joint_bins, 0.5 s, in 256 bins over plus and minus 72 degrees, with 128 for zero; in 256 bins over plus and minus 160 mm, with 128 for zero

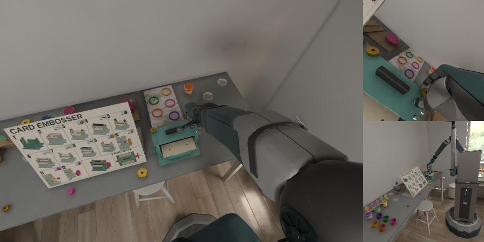R joints -78 26 111 6 0, 166 556 1011, 0 0 -100, 22 98 0, 14, tips 15 26 124, 16 68 126, 6 43 74. Torso joints 681. Base. Head 64 58. Camera -31 235 1618, 23 48 -85, 90 -43 0

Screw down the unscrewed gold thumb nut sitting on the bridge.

133 131 123 130 128 35 128 128 128 127 127 127 128 128 128 128 128 128 128 128 128
